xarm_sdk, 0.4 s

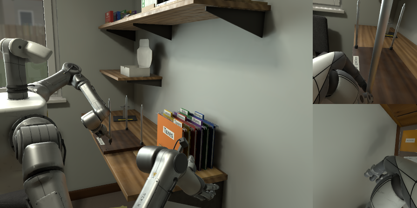R 539 -404 214, 85 49 -17, 23 -66 -71, 104, tips 9 -10 133, 25 112 135, 7 113 135, -11 113 131. L 519 340 109, 64 1 -77, 2 -100 1, 0, tips 17 -41 134, 17 -61 135, 7 -48 68, -11 -47 60. Base. Camera -26 -978 619, 53 82 -22, 84 -54 2
right.set_servo_cartesian([538.6, -404.0, 213.5, -103.7, -42.7, -50.8])
right.set_gripper_position(850)
right.move_thumb(8.8, -10.0, 133.1)
right.move_index(24.9, 112.3, 134.9)
right.move_middle(6.5, 112.7, 135.3)
right.move_ring(-11.4, 113.1, 131.3)
left.set_servo_cartesian([519.4, 340.1, 108.7, 179.2, -39.7, 1.7])
left.set_gripper_position(0)
left.move_thumb(16.9, -40.5, 133.7)
left.move_index(17.2, -61.4, 135.2)
left.move_middle(7.1, -48.3, 67.9)
left.move_ring(-10.8, -46.9, 60.2)
base.move(0.0, 0.0, 0.0)

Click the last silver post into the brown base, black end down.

right.set_servo_cartesian([538.7, -403.8, 213.9, -103.8, -42.7, -50.8])
right.move_index(24.9, 112.2, 134.9)
right.move_ring(-11.4, 113.0, 131.4)
left.set_servo_cartesian([508.4, 370.4, 110.0, 179.9, -39.5, 4.6])
left.move_thumb(20.9, -73.1, 117.8)
left.move_index(24.2, -29.4, 118.3)
left.move_middle(7.0, -48.3, 67.7)
left.move_ring(-10.8, -46.2, 60.6)
